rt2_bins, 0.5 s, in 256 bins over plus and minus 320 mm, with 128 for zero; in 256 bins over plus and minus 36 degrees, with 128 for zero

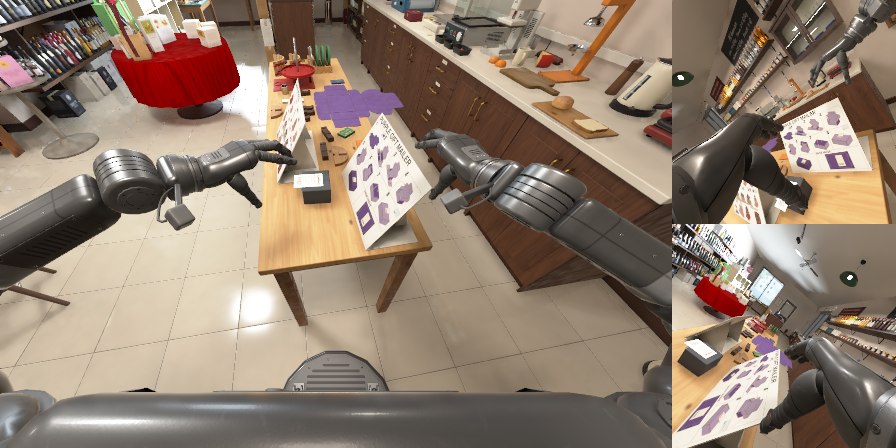R 466 -204 1152, 56 15 -82, 79 21 58, 96, tips 15 -12 123, 21 106 124, 4 106 125, -13 107 122, -28 104 102. L 426 128 1152, 37 -44 -82, -53 63 -57, 96, tips 15 12 123, 21 -106 124, 4 -106 125, -13 -107 122, -28 -104 102. Base. Head 0 52. Camera 66 -3 1465, 62 0 -78, 0 -100 0

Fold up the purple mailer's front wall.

0 128 128 128 128 128 128 0 128 128 128 128 128 128 128 128 128 128 128 128 128 128 128 128 128 128 128 128 128 0 128 128 128 128 128 128 128 128 128 128 128 128 128 128 128 139 95 159 128 128
